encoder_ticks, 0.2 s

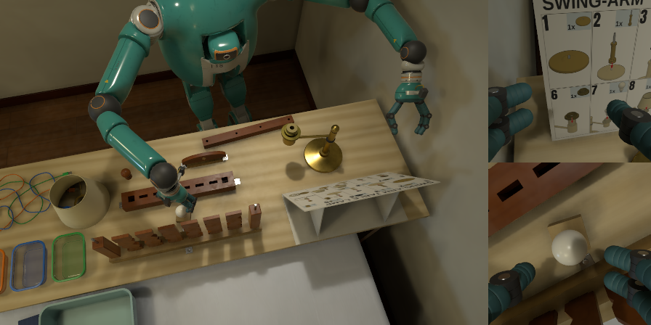R joints 73 63 -52 70 82 -93 -27, 559 -382 128, 0 0 -100, 68 74 0, 55, tips 0 -37 145, 12 35 146, -12 36 146. L joints 77 70 -53 67 -80 46 -107, 715 362 270, 71 -34 -61, -43 -90 0, 60, tips 0 39 145, 12 -38 147, -12 -38 147. Torso joints 472. Base. Camera 983 -357 1217, -38 20 -90, 45 89 0
2881,2769,1455,2847,2985,986,1746,55,0,-37,145,12,35,146,-12,36,146,2924,2845,1446,2807,1135,2573,832,60,0,39,145,12,-38,147,-12,-38,147,472,0,0,2048

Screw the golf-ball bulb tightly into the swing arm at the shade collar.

2874,2764,1452,2830,2980,996,1706,56,0,-37,145,12,36,146,-12,36,146,2924,2845,1446,2807,1135,2573,832,60,0,39,145,12,-38,146,-12,-38,147,472,0,0,2048
